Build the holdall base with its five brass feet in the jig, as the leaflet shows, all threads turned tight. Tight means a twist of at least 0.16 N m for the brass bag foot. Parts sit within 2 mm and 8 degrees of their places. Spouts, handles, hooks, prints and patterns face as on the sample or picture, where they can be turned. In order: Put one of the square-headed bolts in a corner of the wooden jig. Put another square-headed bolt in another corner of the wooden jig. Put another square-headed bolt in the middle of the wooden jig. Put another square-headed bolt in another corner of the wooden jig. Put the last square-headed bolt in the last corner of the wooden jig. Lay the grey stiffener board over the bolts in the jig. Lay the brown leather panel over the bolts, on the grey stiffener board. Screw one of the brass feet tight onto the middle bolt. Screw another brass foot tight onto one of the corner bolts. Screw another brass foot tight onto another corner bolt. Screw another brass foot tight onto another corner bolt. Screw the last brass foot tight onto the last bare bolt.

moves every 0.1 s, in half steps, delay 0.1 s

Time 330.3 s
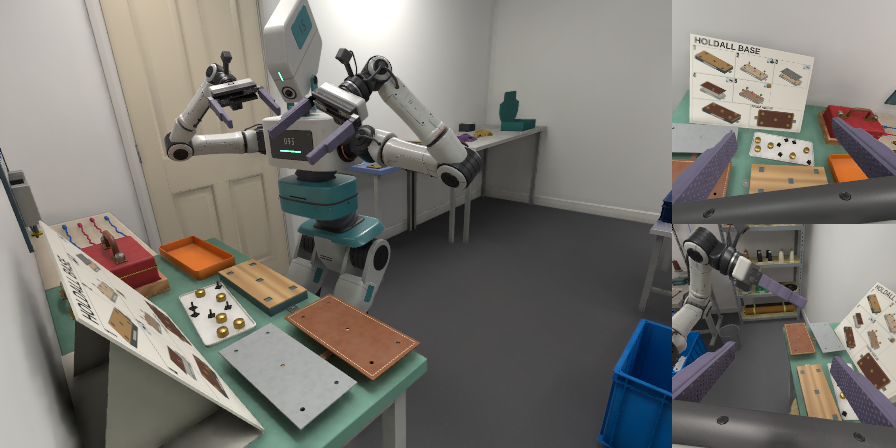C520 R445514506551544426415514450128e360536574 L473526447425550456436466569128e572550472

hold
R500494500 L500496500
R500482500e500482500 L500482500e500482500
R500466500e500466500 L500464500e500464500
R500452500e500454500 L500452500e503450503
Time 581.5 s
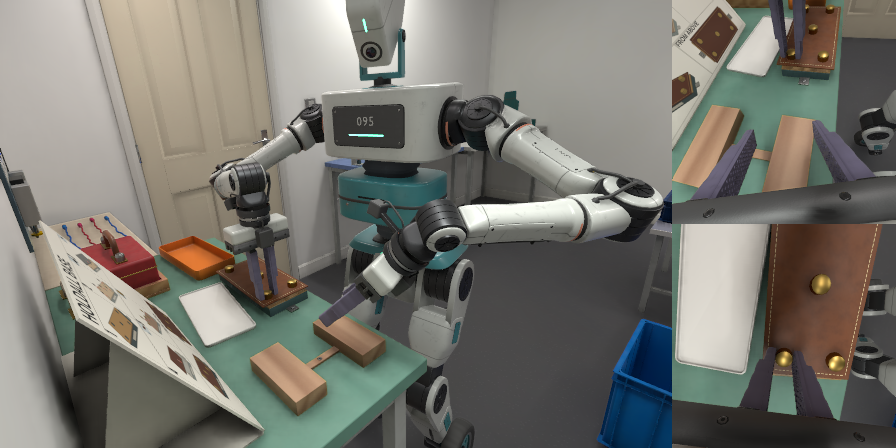C520 R454606431501600500579499561024e422554498 L493596398438571535550500587076e609551388

hold
R501496501500486500500
R501490501500462500500
R500478500499436501500
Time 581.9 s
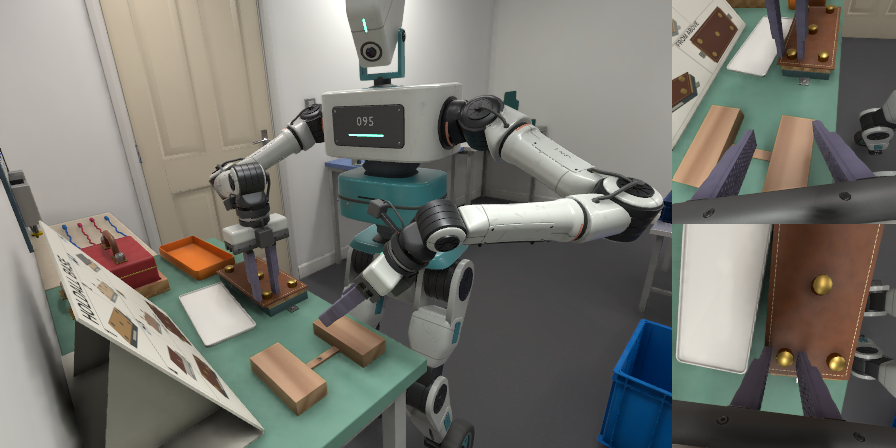C520 R453606431501600500577499564034e422554498 L493596398438571535550500587076e609551388

R500466500499414501500e486460495
R500454506500402500500e479440496
R500444511500398500500e475426501
R498442523500398500526e476430508
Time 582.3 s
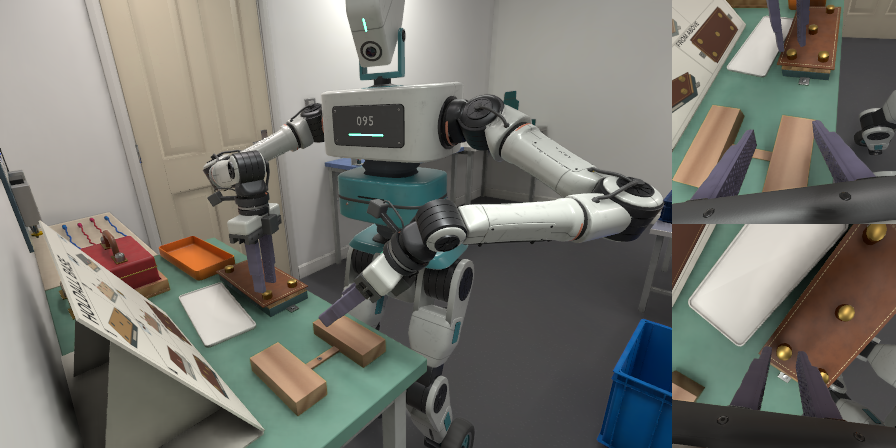C520 R454599431500600500528500596034e419545497 L493596398438571535550500587076e609551388

R498444534500400500500
R497452544500400500500e477454533
R496460551500398500500e479454537
R496466551503398500500e483468536
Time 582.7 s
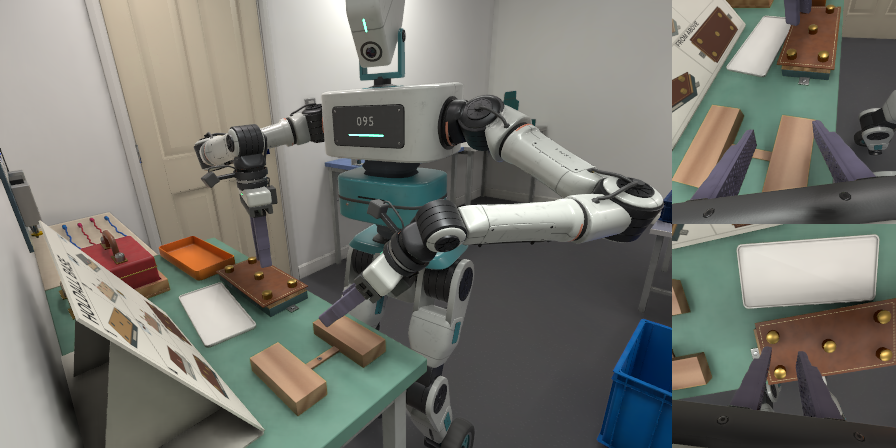C520 R453587438500600499454501589035e414533501 L493596398438571535550500587076e608551388

R497474544503400500500e488484530
R498480531500408500500e492488523
R498486523500424500500
R499492513501450499500
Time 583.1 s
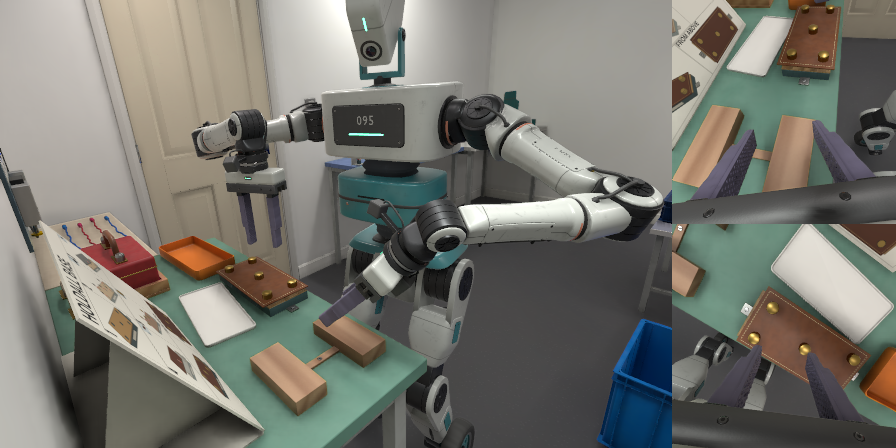C520 R453581447500600499406500534060e411527508 L493596398438571535550500587076e609551388

R500496506501478499500
hold
hold
hold
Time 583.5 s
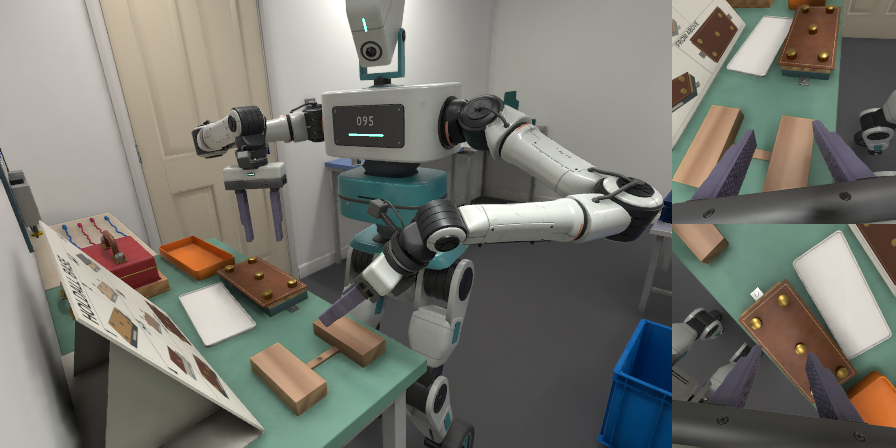C520 R453579449501600500401501512060e410527510 L493596398438571535550500587076e608551388

hold
hold
hold
hold
